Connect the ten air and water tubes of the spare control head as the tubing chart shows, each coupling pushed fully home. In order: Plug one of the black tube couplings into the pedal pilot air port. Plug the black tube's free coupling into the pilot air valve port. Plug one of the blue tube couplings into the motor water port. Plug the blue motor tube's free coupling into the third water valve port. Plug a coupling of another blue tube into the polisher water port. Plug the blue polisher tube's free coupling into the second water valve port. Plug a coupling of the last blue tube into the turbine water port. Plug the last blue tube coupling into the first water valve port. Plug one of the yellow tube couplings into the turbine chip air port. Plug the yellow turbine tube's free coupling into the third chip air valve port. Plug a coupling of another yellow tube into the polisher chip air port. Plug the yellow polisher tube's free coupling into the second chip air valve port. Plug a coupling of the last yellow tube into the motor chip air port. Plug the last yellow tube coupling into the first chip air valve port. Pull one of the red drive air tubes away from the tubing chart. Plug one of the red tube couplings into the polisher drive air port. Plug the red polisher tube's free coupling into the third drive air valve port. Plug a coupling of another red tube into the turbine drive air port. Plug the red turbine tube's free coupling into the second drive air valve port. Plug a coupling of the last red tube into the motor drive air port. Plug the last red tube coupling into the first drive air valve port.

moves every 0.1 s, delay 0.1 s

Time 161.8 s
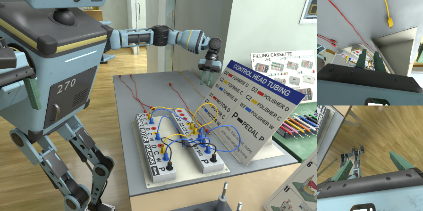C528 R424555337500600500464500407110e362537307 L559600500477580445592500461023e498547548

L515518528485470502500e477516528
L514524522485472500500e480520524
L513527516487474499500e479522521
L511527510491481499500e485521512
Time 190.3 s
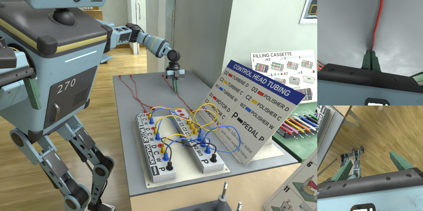C528 R424555337500600500464500407110e362537307 L525628542509593465597500525002e453548585

L497500511
hold
hold
hold
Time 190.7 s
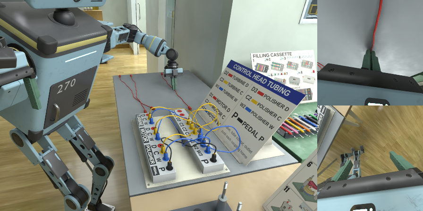C528 R424555337500600500464500407110e362536308 L523628548509593465597500525002e449548586

L500500500500500500521
hold
hold
hold
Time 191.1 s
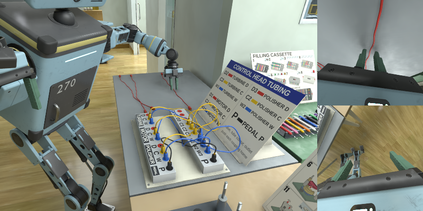C528 R424555337500600500464500407110e362536308 L523628548509593465597500525023e449548586

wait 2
L501490497499500500500
L502479494498500499500
L503467491495500499500
L505460487492501498500
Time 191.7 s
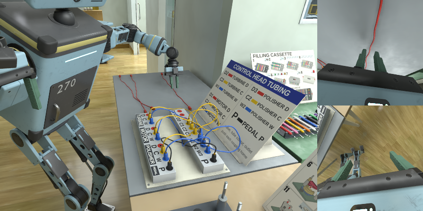C528 R424555337500600500464500407110e362536308 L524624547510593464597500525023e448548586

L508454478487502497500
L511454468484502496500
L515467456483501496500
L518485447482501496500
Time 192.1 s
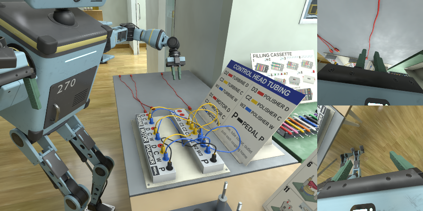C528 R424555337500600500464500407110e362536308 L527605538512585448597500523023e447547587

L518505443481502496500
L517520447482502496500
L514529456485501497500
L510532465489500497500
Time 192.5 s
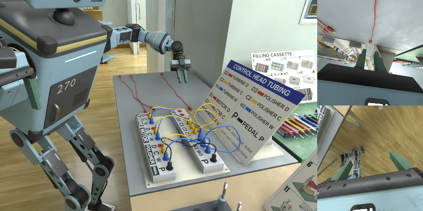C528 R424555337500600500464500407110e362536308 L534605515515567428598500520023e457548583

L507530474493500498500
L504524482496500499500
L502513491
L500505497
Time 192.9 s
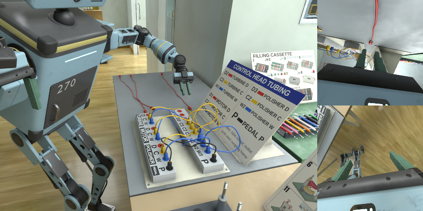C528 R424555337500600500464500407110e362536308 L537617503516558420598500520023e467551578

L500501500
hold
L501501498
L503504489500499500500
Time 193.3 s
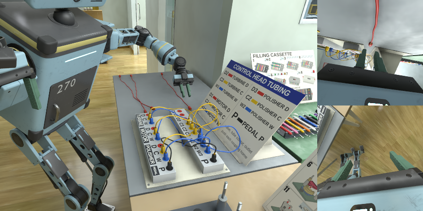C528 R424555337500600500464500407110e362536308 L538618502516558420598500520023e468551578

L504509478499498500500e514499492
L506515471500497500500e518503488
L507518469500496500500e518509487
L504518479
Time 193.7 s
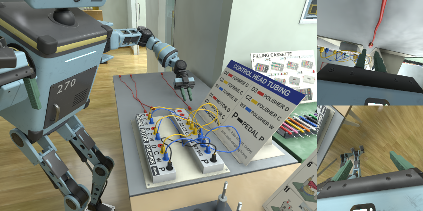C528 R424555337500600500464500407110e362536308 L539621494519557420597500522023e473552575

L502513490
L501509498
L500507500
L500504500
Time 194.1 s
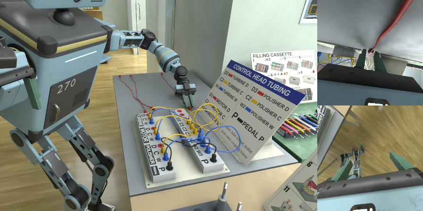C528 R424555337500600500464500407110e362537308 L540628488520557420597500524023e477556571

hold
hold
L500501499500500500477
hold
hold
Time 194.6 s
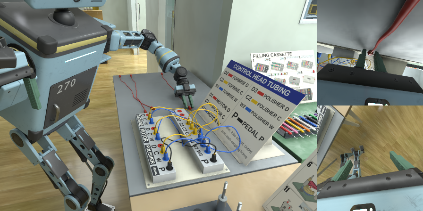C528 R424555337500600500464500407110e362536308 L540628488520557420597500525022e477556571

hold
L499495499e497501502
L498484497501501501500e495498504
L497470493504505501500
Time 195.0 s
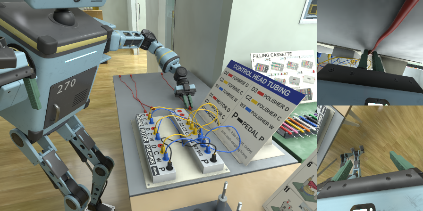C528 R424555337500600500464500407110e362536308 L540628487520557420597500525014e477556571

L495459488509512501500
L493455480514517502500
L489456471518521502500
L485460464520523500500
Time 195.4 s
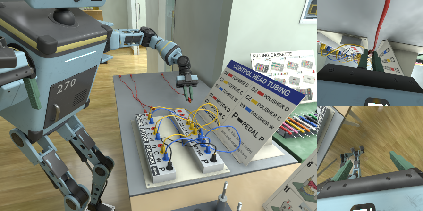C528 R424555337500600500464500407110e362536308 L538612482508566425600500510014e479551571

L483464459521524498500
L482470458521524497500e537473455
L482474457520525495500e536470447
L481477456519525493500e531470443
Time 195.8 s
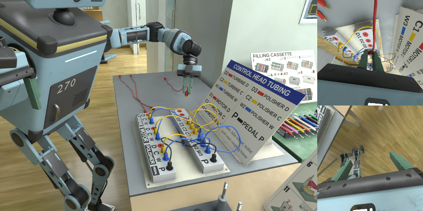C528 R424555337500600500464500407110e362536308 L531597466488586450597499475014e493541555

L481480455519526491500e525471440
L481481455518525489500e519471437
L480485455517525488500e513474435
L480486454515525486500e507476434
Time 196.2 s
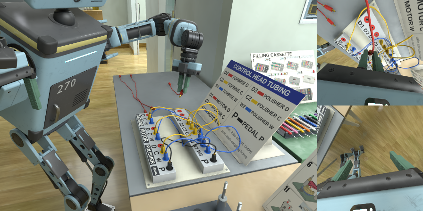C528 R424555337500600500464500407110e362537308 L522588447487597481581500441014e504529529

L480489454513525485500e500476436
L480492453512525483500
L480495452511525482500
L479500450509525481500
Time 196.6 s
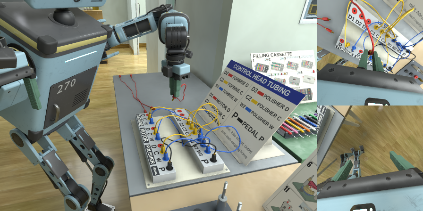C528 R424555337500600500464500407110e362536308 L514583427507600504553499415014e504518501

L479509450507525481500e482491442
L481522455504525481500
L484537464503524481500
L489547476501521482500
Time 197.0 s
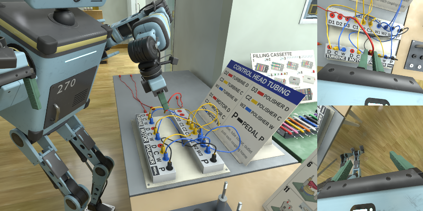C528 R424555337500600500464500407110e362536308 L505587406537593507518500402014e497515476

L494549486499518485500e494517476
L496544494499513490500e497518483
L498535498e499516489
L499523500499502499500e500513493
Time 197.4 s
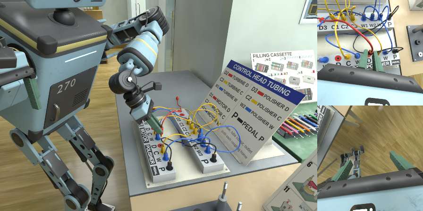C528 R424555337500600500464500407110e362536308 L501606399557582495492500400014e494523464

L500511500e502508499
Le501501501
hold
hold
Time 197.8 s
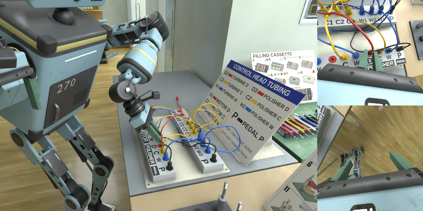C528 R424555337500600500464500407110e362536308 L501612399558581493490499401014e494526462

hold
L500502500501500500500
L500505500
L500507500
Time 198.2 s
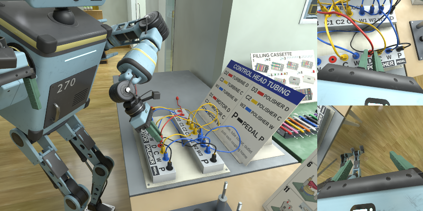C528 R424555337500600500464500407110e362536308 L501613399558581494490499400014e494526462

L500507500
L499508501
L499509501
L499508501501500501500
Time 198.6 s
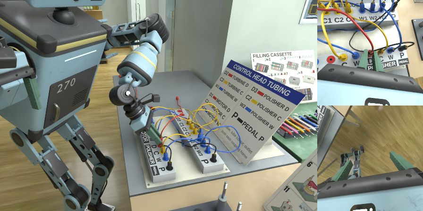C528 R424555337500600500464500407110e362536308 L501615399558581494490500400014e494528461

hold
hold
hold
L498510501500500503500
L497516502501500504500
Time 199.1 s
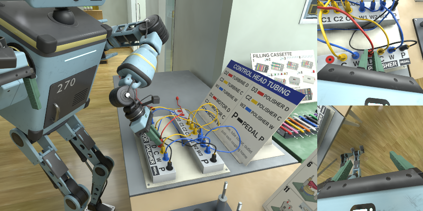C528 R424555337500600500464500407110e362536308 L501616399559581494490500400014e494529461

L497515502
hold
L499504501500500501500
L500499500500500500500
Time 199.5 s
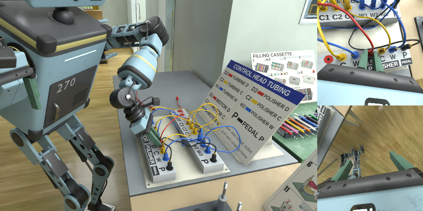C528 R424555337500600500464500407110e362536308 L501618399558581494490500400014e494530461

L500498500500500499500
hold
hold
hold
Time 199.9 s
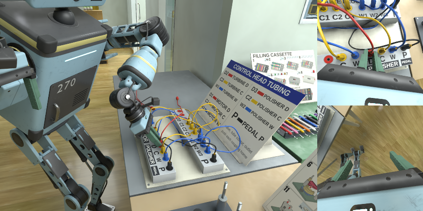C528 R424555337500600500464500407110e362536308 L501618399558581494490500400014e494530461

L500500500500500500500
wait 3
L500500500500500500510
L500500500500500500509
hold
hold
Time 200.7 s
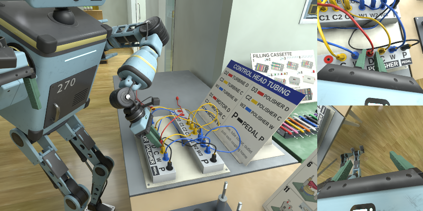C528 R424555337500600500464500407110e362536308 L501618399558581494490500400023e494530461

L499500500
L494491501
L488480501
L486466504500503504500
L486457508501508509500e506469527
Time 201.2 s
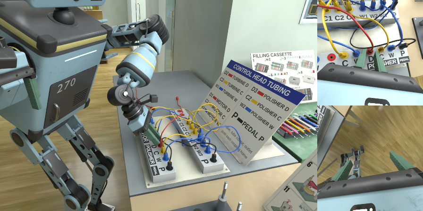C528 R424555337500600500464500407110e362536308 L498614399558581494490500401023e494528461

L494449516503513514500e511466544
L501447524505516518500e515472559
L508456536506518520500e517485568
L512469548508520521500e516498571
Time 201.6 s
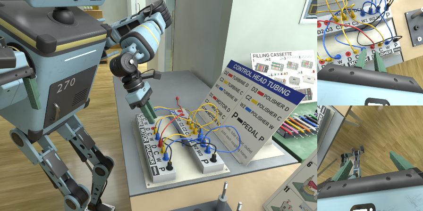C528 R424555337500600500464500407110e362536308 L495593406541591489473500404023e498515479

L515482556510521521500e513508567
L515493558512521521500e509514557
L516500559514522521500e506518544
L515504559515522520500e504518533
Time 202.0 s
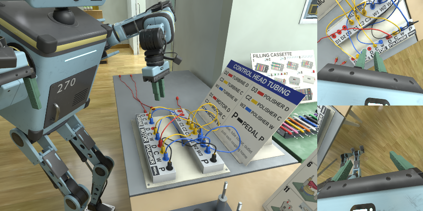C528 R424555337500600500464500407110e362536308 L501584428510599494446501416023e504517506

L515509558517522519500e503516521
L515511557518522517500e502512513
L515515557520522515500e502511508
L515517558521522513500
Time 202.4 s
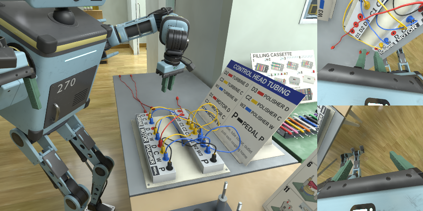C528 R424555337500600500464500407110e362536308 L508587452485597519422500438023e505523517

L514522557522522512500e503512500
L514525557523521510500e502505495
L514529556523521508500e502505495
L513532555522521506500e504511497
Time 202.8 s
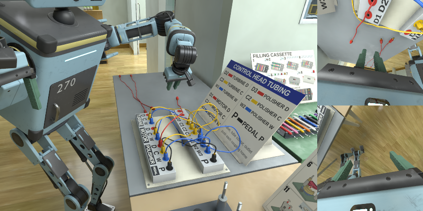C528 R424555337500600500464500407110e362536308 L514596476481583552406500466023e506527518

L510536550520519504500
L508537544518516502500
L506532534513511501500
L503527525508507501500
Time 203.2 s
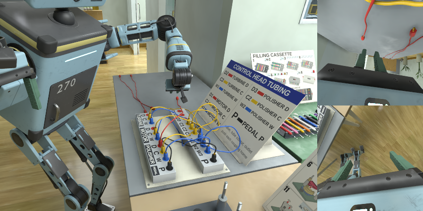C528 R424555337500600500464500407110e362536308 L519610497494563577400500492023e507534517

L502517514504504500500
L500507505
hold
L500500500
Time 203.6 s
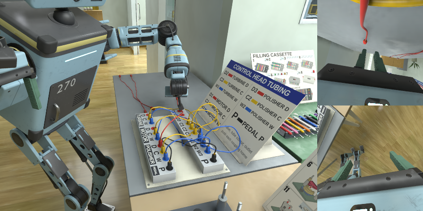C528 R424555337500600500464500407110e362536308 L520618504499557582400500499023e508539517

L500500501
L503504509
L507509519500501500500e498500511
L511516527500502500500e498504513
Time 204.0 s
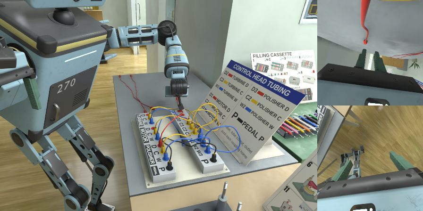C528 R424555337500600500464500407110e362536308 L521619506499557582400500499023e508539518

L512519530500502500500e497506516
L508519522
L504514511
L500511504500501500500
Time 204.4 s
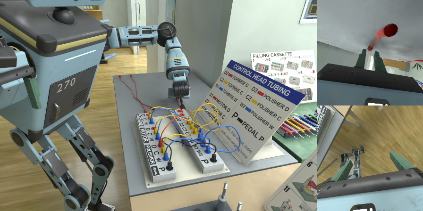C528 R424555337500600500464500407110e362536308 L525626517501557582400500501023e507541524

L500507501e500507502
L500504500e499506505
Le499504504
hold
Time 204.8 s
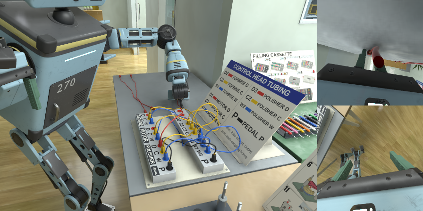C528 R424555337500600500464500407110e362536308 L525629517502557582400500502023e507544525

hold
L500501501500500500477
hold
hold
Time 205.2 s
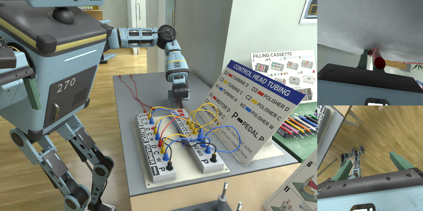C528 R424555337500600500464500407110e362536308 L525629517502557582400500502015e507545525

hold
hold
L501493499499500500500
L502481497498500500500
L503468492492498500500
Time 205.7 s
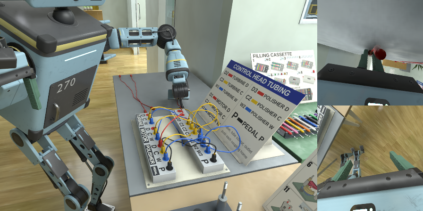C528 R424555337500600500464500407110e362536308 L525627517502558582400500502014e507544525

L504461488485497500500e490470524
L508460479478496500500
L512462469473495500500
L515470460470495499500
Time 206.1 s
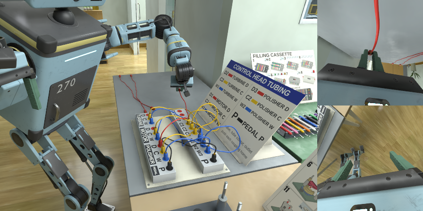C528 R424555337500600500464500407110e362536308 L528611510498576565400500497014e503533535

L517480455469495498500
L517488453469494497500
L517491452468494496500e495502511
L514495452468495496500e495506512
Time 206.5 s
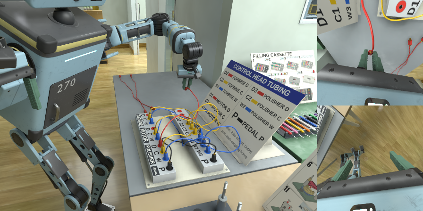C528 R424555337500600500464500407110e362536308 L535602490497597524401500489014e500530542

L511496450468495495500e496509511
L506498449468494495500e497512512
L499497446468494494500
L488498446469495493500
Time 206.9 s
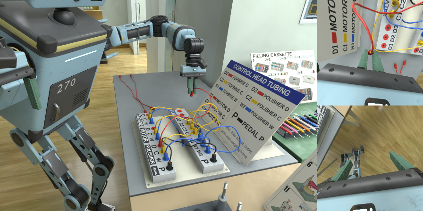C528 R424555337500600500464500407110e362536308 L538600469504597478402500481014e498533546

L478497448472495493500
L477510460479497495500e498512505
L483528475488499497500
L490535486494499499500
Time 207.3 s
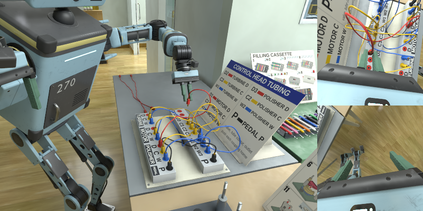C528 R424555337500600500464500407110e362536308 L531601450514583447403501476014e496539550

L494531494
L497518498
hold
hold
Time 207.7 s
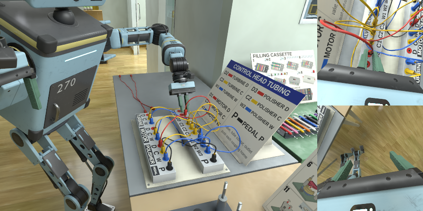C528 R424555337500600500464500407110e362536308 L529612447515581444403500475014e498545548

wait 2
L500503500
L500505501499500501500
L500507501
L500507500
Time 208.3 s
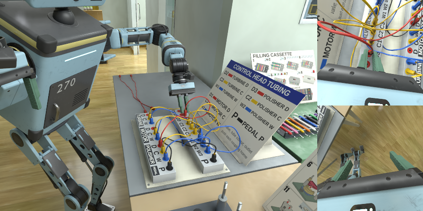C528 R424555337500600500464500407110e362536308 L529613447514581444403499475014e498545548

L500508500
L499509501
L499509501501501501500
hold
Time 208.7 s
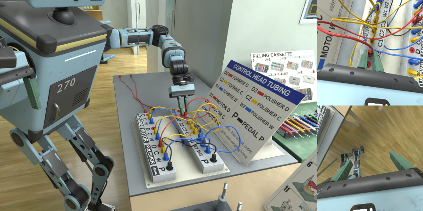C528 R424555337500600500464500407110e362536308 L529615448515581443403499475014e498547548

hold
L498512501502499501500
L497518502503499502500
L497518502
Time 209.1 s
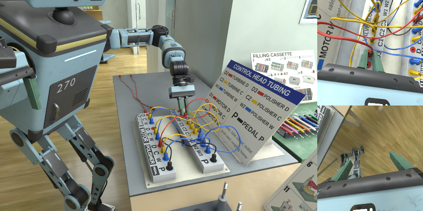C528 R424555337500600500464500407110e362536308 L529616448514581443403499475014e498547548

L498512502
L499506501501501501500
L500499499500501500500e501498498
L500498499e501497498
